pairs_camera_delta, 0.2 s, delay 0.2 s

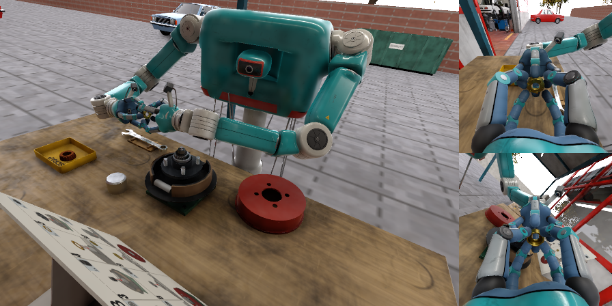R -258 -119 707, 85 20 -49, -53 42 -74, 22, tips 0 -18 123, 18 0 122, 0 18 122, -17 0 122. L -246 -116 701, -85 -20 49, 34 -92 21, 36, tips 0 26 122, 24 0 122, 0 -24 123, -24 0 122. Base. Camera 488, 9 -85 -53

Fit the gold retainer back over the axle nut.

R: position x=+0 y=+0 z=+0 grip=-14 thumb thumb_x=+0 thumb_y=+10 thumb_z=-5 index index_x=-15 index_y=-1 index_z=-7 middle middle_x=+0 middle_y=-16 middle_z=-7 ring ring_x=+15 ring_y=-1 ring_z=-8 | L: position x=-1 y=-1 z=+0 grip=+1 thumb thumb_x=+0 thumb_y=-2 thumb_z=+1 index index_x=-1 index_y=+0 index_z=+1 middle middle_x=+0 middle_y=+1 middle_z=+1 ring ring_x=+2 ring_y=+0 ring_z=+1 | base forward=+0 left=+0 turn_left=+0.0
